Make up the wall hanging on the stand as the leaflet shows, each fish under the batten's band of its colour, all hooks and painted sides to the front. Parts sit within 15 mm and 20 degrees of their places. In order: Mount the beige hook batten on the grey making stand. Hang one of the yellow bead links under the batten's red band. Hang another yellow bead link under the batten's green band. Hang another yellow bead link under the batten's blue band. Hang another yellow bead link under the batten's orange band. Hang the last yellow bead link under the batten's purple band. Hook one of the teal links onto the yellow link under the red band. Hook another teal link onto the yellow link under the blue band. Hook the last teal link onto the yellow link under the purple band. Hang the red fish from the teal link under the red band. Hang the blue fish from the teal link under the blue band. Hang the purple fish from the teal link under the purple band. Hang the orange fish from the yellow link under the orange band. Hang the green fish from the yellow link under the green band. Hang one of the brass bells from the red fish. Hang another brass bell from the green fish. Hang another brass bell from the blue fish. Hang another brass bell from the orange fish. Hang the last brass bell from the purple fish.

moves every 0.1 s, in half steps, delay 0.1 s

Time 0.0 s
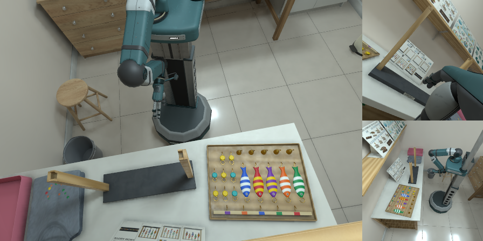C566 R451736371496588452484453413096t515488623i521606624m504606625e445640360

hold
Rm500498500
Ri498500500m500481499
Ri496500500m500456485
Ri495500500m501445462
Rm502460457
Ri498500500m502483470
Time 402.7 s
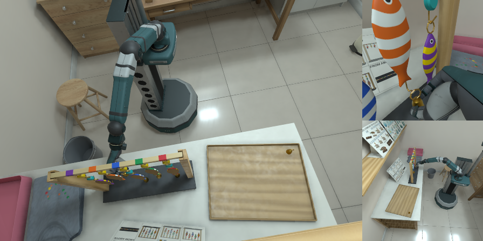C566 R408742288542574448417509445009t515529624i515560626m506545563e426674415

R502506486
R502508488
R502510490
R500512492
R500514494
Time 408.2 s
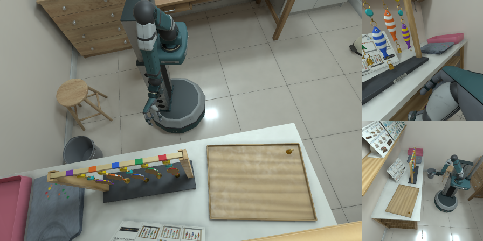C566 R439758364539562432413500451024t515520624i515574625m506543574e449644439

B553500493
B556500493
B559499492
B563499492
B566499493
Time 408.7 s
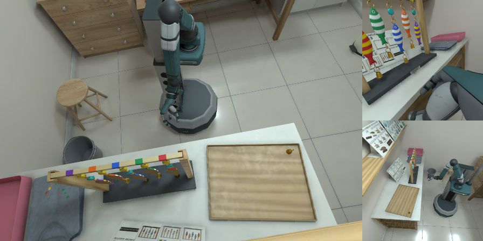C566 R464758361537562431412500453024t515520624i515574625m506543574e476644437

B569500494
B572500493
B573499491
B574499490
B575499492
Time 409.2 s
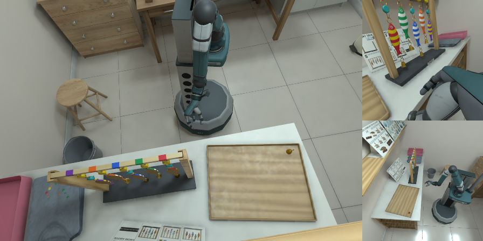C566 R501758357535562430410500456024t515520624i515574625m506543574e511644432

B576499492
B577499491
B576499492
B576500492
B575500492
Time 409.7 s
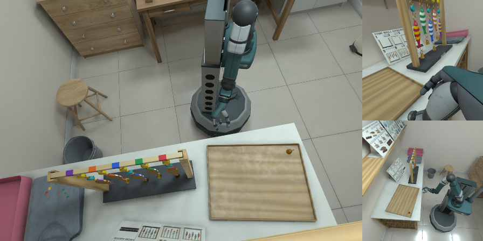C566 R537758351532562429409500459024t515520624i515574625m506543574e549644426

B573499491
B571499490
B569499493
B566500494
B564500493
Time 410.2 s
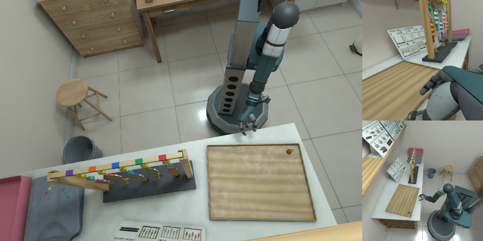C566 R570758345530562428408500462024t515520624i515574625m506543574e586644419

B561500492
B557499492
B553500493
B549500495
B544500495
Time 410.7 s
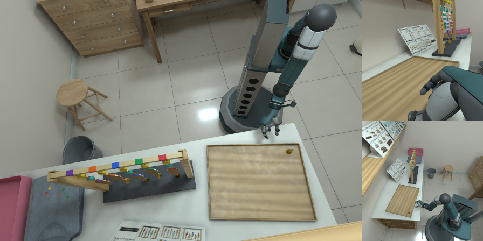C566 R598758339528562427407500464024t515520624i515574625m506543574e616644412

B539500495
B535500496
B530500496
B525500496
B520500498
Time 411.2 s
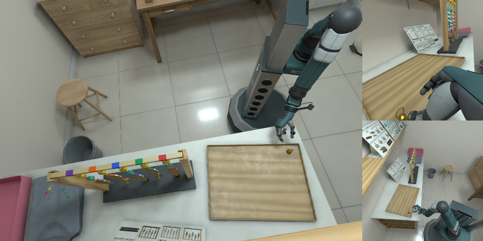C566 R613758335527562427406500465024t515520624i515574625m506543574e635644408

B514500498
B508500499
hold
hold
R500502498
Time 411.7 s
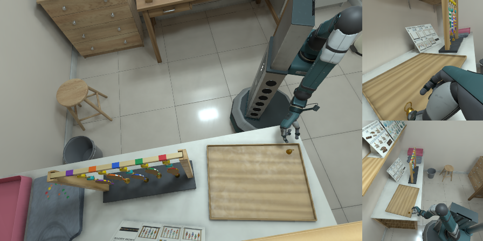C566 R619758333527562426406500466024t515520624i515574625m506543574e641644406

R502508484502498502500
R505518470506494502500
R505530458508492502500
R507540456506492502500
R505544466504494502500
